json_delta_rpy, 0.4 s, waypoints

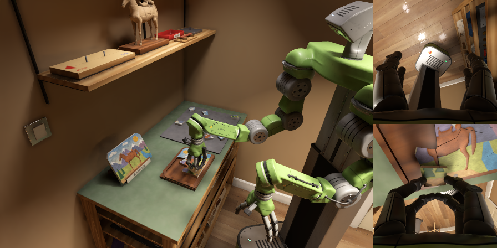R 504 -190 882, -4 3 -100, -76 -65 1, 33, tips 18 -24 147, 18 26 147, -18 6 141, -18 -6 141. L 357 181 908, 0 0 -100, 49 -87 0, 126, tips 18 74 147, 18 -74 147, -18 -74 147, -18 74 147. Base. Camera 714 683 1680, -14 -84 -52, -99 16 1

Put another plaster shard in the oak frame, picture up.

{"right": {"position": {"x": 19.9, "y": 48.2, "z": -2.6}, "rotation": {"roll": 0.3, "pitch": -0.7, "yaw": 11.2}, "grip": 0.15, "thumb": {"thumb_x": 0.1, "thumb_y": 19.0, "thumb_z": -7.0}, "index": {"index_x": 0.0, "index_y": -29.0, "index_z": -12.0}, "middle": {"middle_x": 0.0, "middle_y": -7.7, "middle_z": -3.8}, "ring": {"ring_x": 0.0, "ring_y": 7.6, "ring_z": -3.8}}, "left": {"position": {"x": 0.0, "y": 0.2, "z": -0.1}}, "base": {"forward": -0.1, "left": -0.1, "turn_left": 0.0}}
